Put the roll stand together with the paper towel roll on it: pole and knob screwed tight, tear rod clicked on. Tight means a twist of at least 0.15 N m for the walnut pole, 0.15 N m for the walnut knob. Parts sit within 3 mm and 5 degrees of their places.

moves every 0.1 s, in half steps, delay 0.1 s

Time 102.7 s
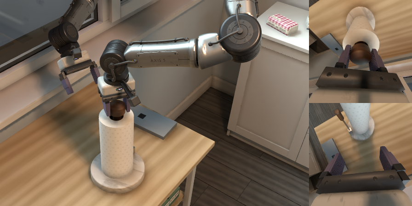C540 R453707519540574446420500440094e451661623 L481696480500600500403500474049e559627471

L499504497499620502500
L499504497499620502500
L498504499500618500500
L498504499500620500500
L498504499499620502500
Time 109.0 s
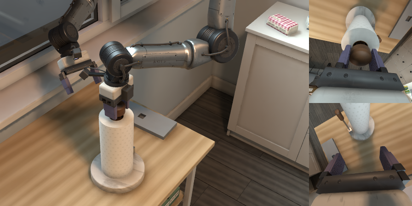C540 R453707519540574446420500440094e451661623 L481697480500600500563500578049e554658516

L498498499499618502500
L498498499500618500500
L498498499500618500500e519464435
L500498500500618500500
L500498500500618500500
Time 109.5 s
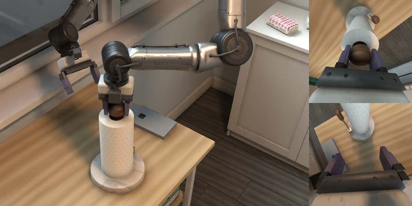C540 R453707519540574446420500440094e451661623 L481697480500600500599500484049e561650499

L500498500500618500500
L500498500500618500500
L500498500500618500500
L500498500500618500500
L500498500500618500500
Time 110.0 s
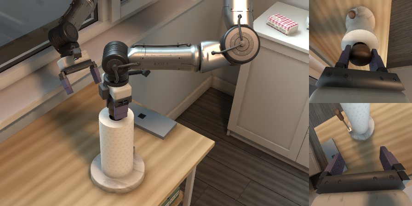C540 R453707519540574446420500440094e451661623 L481697480500600500526500403049e562640483

L500498500500618500500
L501498498500618500500
L501498498500618500500
L501498498500618500500e489460463
L501498498498618499500
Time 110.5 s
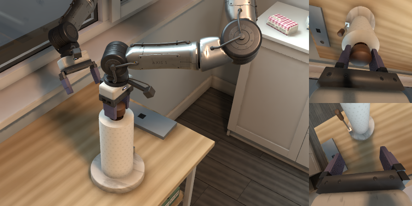C540 R453707519540574446420500440094e451661623 L481697480500600500437500422049e561633476

L501498498498620499500
L499498497500618500500
L499498497500618500500
L499498497500618500500
L499498497498620499500
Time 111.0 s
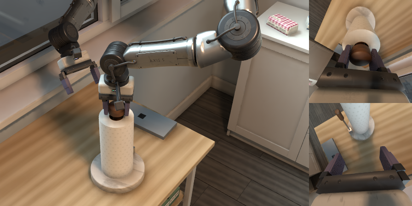C540 R453707519540574446420500440094e451661623 L482697480500600500401500516049e558624469

L499498497498618499500
L499498497500618500500
L498498499500618500500
L496498499498612499500
L496498499500572500500
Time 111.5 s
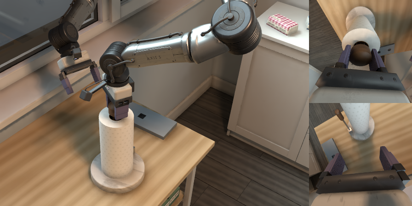C540 R453707519540574446420500440094e451661623 L482697480500600500464500593049e553616463

L498498499500530500500
hold
hold
L496498499500498500510
L496498499500500500508
hold
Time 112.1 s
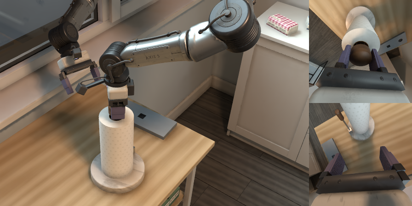C540 R453707519540574446420500440094e451661623 L482697480500600500485500599049e552613462

hold
hold
hold
L502500501500492500500
L502500501500452500500
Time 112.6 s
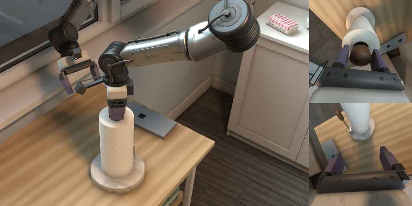C540 R453707519540574446420500440094e451661623 L481697480500600500484500599057e552613462

L502500501500410500500
L500502500500386500500
L500502500500382500500
L500500500500382500500
L500500500500382500500e513528519
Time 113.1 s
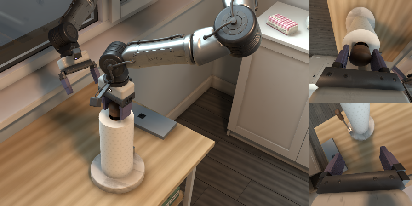C540 R453707519540574446420500440094e451661623 L481697480500600501412500547057e556621466

L500500500498382499500
L500500500500382500500
L499502502500382500500
L500502500500380500500
L500500500500382500500
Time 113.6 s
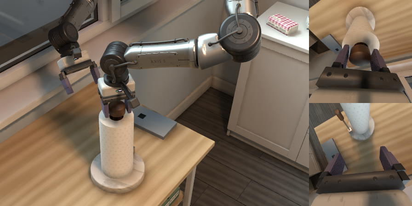C540 R453707519540574446420500440094e451661623 L481697480500600500410500456057e559627471

L500500500500382500500
L500500500500382500500
L500500500500382500500
L502500501500382500500
L499500502500382500500e504532535
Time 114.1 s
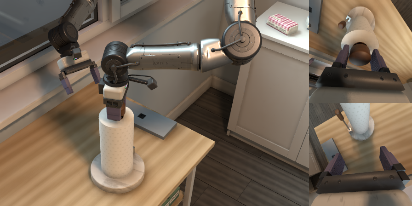C540 R453707519540574446420500440094e451661623 L481697480500600500493500400057e562636479

L499502502500382500500
L500500500498382499500
L500500500500382500500
L500500500500382500500
L500502500500382500500
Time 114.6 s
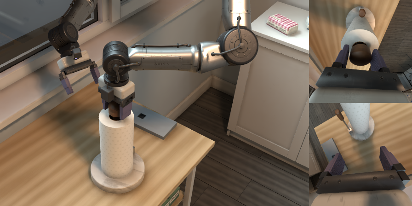C540 R453707519540574446420500440094e451661623 L481697480500600500583500444057e562645490

L500502500500382500500
L500500500500382500500e487530555
L500500500500380500500
L500500500498382499500
L499502502498382499500
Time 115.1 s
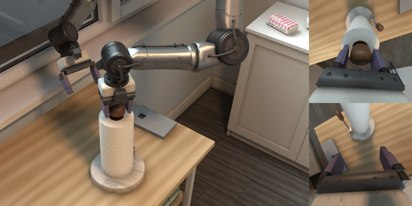C540 R453707519540574446420500440094e451661623 L481697480500600500585500553057e558655508

L499500502500382500500e470526566
L500500500500382500500
L500500500500382500500
L499500502500390500500e460514565
L499500502498428499500
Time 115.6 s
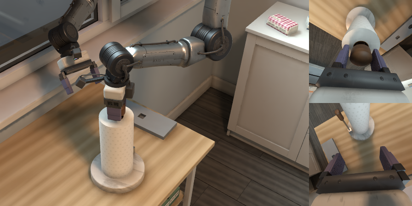C540 R452707519540574446420500440094e451661623 L481697480499600501498499600057e549660525

hold
hold
L500500500500502500486
hold
hold
hold
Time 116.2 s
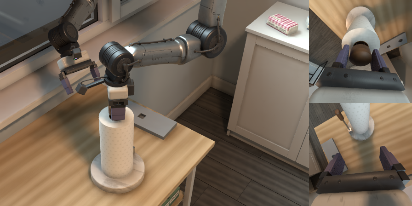C540 R453707519540574446420500440094e451661623 L481697480500600500485500599056e548661527

hold
hold
L500500500500508500493
L498500499500546500504
L498500499500588500500
L498500499500614500500e542482427
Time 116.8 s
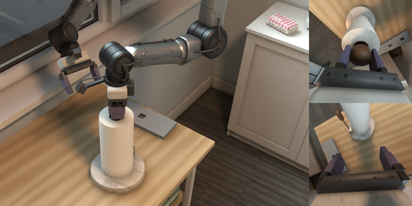C540 R453707519540574446420500440094e451661623 L481697480500600500506500600049e551660522

L498500499500618500500
L498500499500618500500
L498500499500618500500
L500500500500618500500e526470431
L500500500500620500500
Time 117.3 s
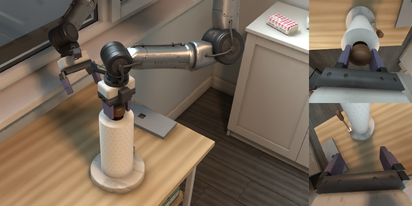C540 R453707519540574446420500440094e451661623 L481697480500600500589500545049e559653504

L500500500500618500500
L500500500500618500500
L500498500500618500500
L500498500500620500500
L500498500500618500500
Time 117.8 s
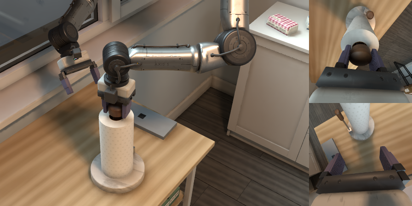C540 R453707519540574446420500440094e451661623 L481698480500600500584500445049e562645490

L500500500500618500500e499460449
L500500500500618500500
L500498500500618500500
R500500500 L500498500498618499500
L501500498498618499500
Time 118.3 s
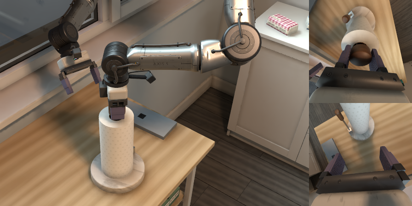C540 R453707519540574446420500440094e451661623 L481698480500600500505500400049e562637481

L501500498500618500500
L501500498498618499500
L501500498498620499500
L501500498498620499500
L499500497500620500500
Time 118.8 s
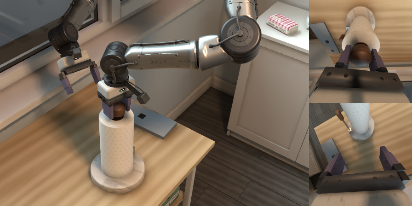C540 R453707519540574446420500440094e451661623 L481698480500600500416500445049e560629473

L499500497500618500500
L499500497499618502500
L499500497499618502500
L499500497497618501500e478462476
L498500499497618501500
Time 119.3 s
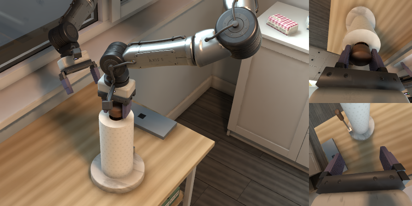C540 R453707519540574446420500440094e451661623 L482698480500600500411500546049e556621466

L496500499500620500500
L496500499500612500500
L498500499500572500500
hold
hold
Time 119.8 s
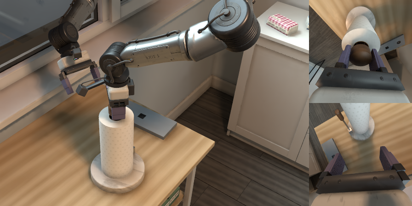C540 R453707519540574446420500440094e451661623 L482698480500600500483500599049e551613462

L496500499500500500500
hold
hold
L498500499500500500510
L498500499500500500508
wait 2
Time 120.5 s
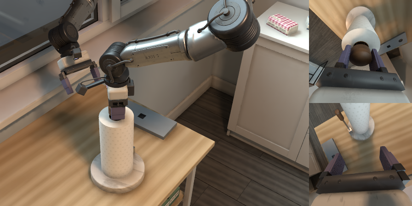C540 R453707519540574446420500440094e451661623 L482698480500600500485500599058e551612462

L500500500500492500500
L500500500500454500500
L500500500500410500500
L500500500500386500500
L500500500500382500500
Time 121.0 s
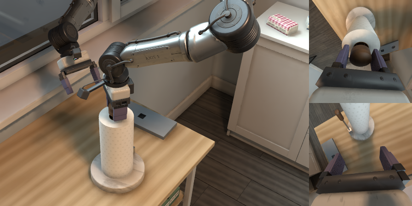C540 R453707519540574446420500440094e451661623 L481698480500600500456500590057e552615463

L500500500500382500500
L499500502500382500500
L499500502500382500500
L500500500500382500500
L502502501500382500500
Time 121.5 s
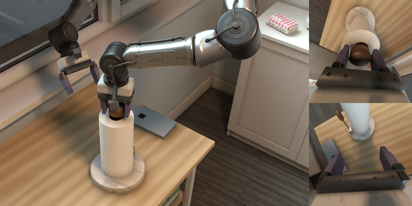C540 R453707519540574446420500440094e451661623 L481697480500600501400500496057e558625470

L500502500498382499500
L499500502498382499500
L500500500500382500500
L500500500500382500500
L500502500500382500500e507532530
